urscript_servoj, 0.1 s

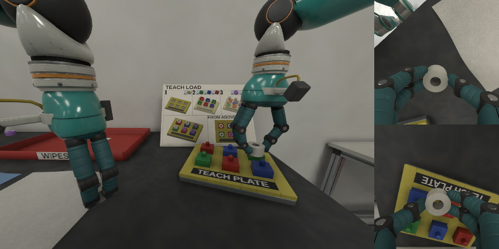R joints 106 53 -95 98 -75 73 144, 471 -122 118, 0 2 -100, -16 99 2, 27, tips 0 -22 145, 12 23 146, -12 21 146. L joints 102 68 -95 127 -86 70 134, 354 171 88, 0 -1 -100, 57 82 -1, 27, tips 0 23 145, 12 -21 146, -12 -22 147. Torso joints 480. Base. Head 5 15. Camera 201 8 234, 96 8 -26, 9 -100 0
servoj([1.8584, 0.9246, -1.6537, 1.7042, -1.3157, 1.2755, 2.5056]) # right
rq_move(201) # right
set_thumb([0.000, -0.022, 0.145]) # right
set_index([0.012, 0.023, 0.146]) # right
set_middle([-0.012, 0.021, 0.146]) # right
servoj([1.7788, 1.1805, -1.6586, 2.2171, -1.4990, 1.2137, 2.3358]) # left
rq_move(201) # left
set_thumb([0.000, 0.023, 0.145]) # left
set_index([0.012, -0.021, 0.146]) # left
set_middle([-0.012, -0.022, 0.147]) # left
set_torso([0.480])
set_base([0.000, 0.000, 0.0000])
set_head([0.0880, 0.2623])

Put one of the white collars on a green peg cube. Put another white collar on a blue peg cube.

servoj([1.8455, 0.8469, -1.6491, 1.5229, -1.2925, 1.2996, 2.5065]) # right
rq_move(230) # right
set_thumb([0.000, -0.005, 0.138]) # right
set_index([0.012, 0.008, 0.142]) # right
set_middle([-0.012, 0.008, 0.142]) # right
servoj([1.7937, 1.1586, -1.6482, 2.1777, -1.4628, 1.2357, 2.3584]) # left
rq_move(230) # left
set_thumb([0.000, 0.005, 0.139]) # left
set_index([0.012, -0.008, 0.142]) # left
set_middle([-0.012, -0.009, 0.142]) # left
